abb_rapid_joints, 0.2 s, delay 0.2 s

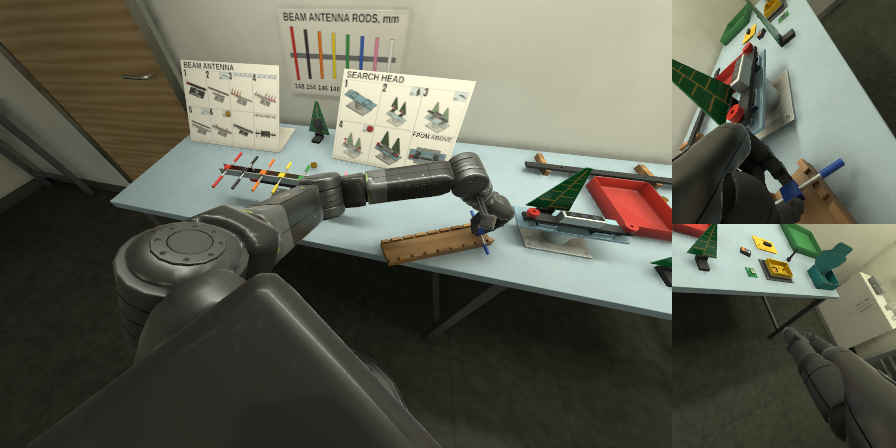R joints 80 100 -40 122 -96 100 -140, 298 -481 321, -8 -7 -99, 92 -39 -5, 30, tips 56 104 75, 27 143 97, 4 153 102, -18 144 97, -40 123 85. L joints 61 23 -59 82 54 -59 2, 585 35 49, 11 -1 -99, -69 72 -8, 6, tips 16 -31 124, 16 -59 125, 7 -45 63, -10 -43 56, -22 -42 51. Torso joints 298. Base. Head 45 50. Camera 63 52 542, 42 45 -79, 70 -71 -3
T_ROB_R: MoveAbsJ [80.5,100.2,-40.2,121.6,-95.5,100.1,-140.4], vmax, fine, tool0;
T_ROB_R: g_MoveTo 29.6;
T_ROB_R: Set_thumb [55.6,103.9,74.6];
T_ROB_R: Set_index [26.6,143.5,97.2];
T_ROB_R: Set_middle [4.3,153.4,102.2];
T_ROB_R: Set_ring [-17.7,144.4,97.3];
T_ROB_R: Set_little [-39.7,123.0,85.0];
T_ROB_L: MoveAbsJ [61.0,23.0,-59.4,81.8,53.9,-59.4,1.5], vmax, fine, tool0;
T_ROB_L: g_MoveTo 5.5;
T_ROB_L: Set_thumb [16.4,-31.4,124.0];
T_ROB_L: Set_index [15.7,-59.1,125.3];
T_ROB_L: Set_middle [7.0,-44.8,62.7];
T_ROB_L: Set_ring [-10.5,-43.3,55.7];
T_ROB_L: Set_little [-22.0,-41.9,50.8];
Set_torso [298.1];
Set_base [0.0,0.0,0.0];
Set_head [44.7,50.4];

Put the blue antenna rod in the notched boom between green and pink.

T_ROB_R: g_MoveTo 29.5;
T_ROB_R: Set_thumb [56.0,103.6,74.5];
T_ROB_R: Set_index [26.6,143.4,97.2];
T_ROB_R: Set_middle [4.3,153.4,102.3];
T_ROB_R: Set_ring [-17.6,144.4,97.4];
T_ROB_R: Set_little [-39.9,123.3,84.7];
T_ROB_L: MoveAbsJ [60.1,22.9,-59.6,81.0,53.5,-58.2,1.0], vmax, fine, tool0;
T_ROB_L: g_MoveTo 0.0;
T_ROB_L: Set_thumb [17.4,-45.4,120.1];
T_ROB_L: Set_index [17.9,-44.8,120.2];
T_ROB_L: Set_middle [6.9,-44.8,62.7];
T_ROB_L: Set_ring [-10.7,-43.6,55.5];
T_ROB_L: Set_little [-21.5,-41.4,51.1];
Set_base [-0.1,0.0,0.0];
